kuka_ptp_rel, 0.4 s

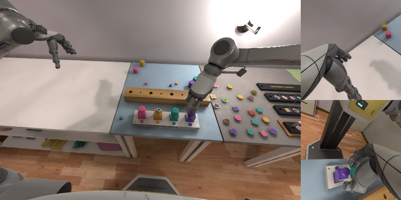R joints 88 66 -99 103 -43 70 76, 461 -170 119, 0 1 -100, -77 64 0, 50, tips 13 18 134, 26 84 135, 7 84 136, -11 44 71. L joints 35 78 -14 118 68 -82 41, 609 440 234, 0 0 -100, -100 0 0, 104, tips 9 10 133, 25 -112 135, 6 -113 135, -11 -113 131. Torso joints 624. Base. Camera 132 6 538, 64 5 -77, 7 -100 0

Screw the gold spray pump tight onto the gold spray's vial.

R: PTP_REL {A1 3.89, A2 -10.63, A3 0.18, A4 -8.06, A5 -10.90, A6 23.21, A7 -33.90}
R: SET_ring({ring_x 0.0, ring_y -1.0, ring_z 0.9})
L: PTP_REL {A1 -0.18, A2 0.05, A3 0.09, A4 0.13, A5 -0.04, A6 0.08, A7 0.06}
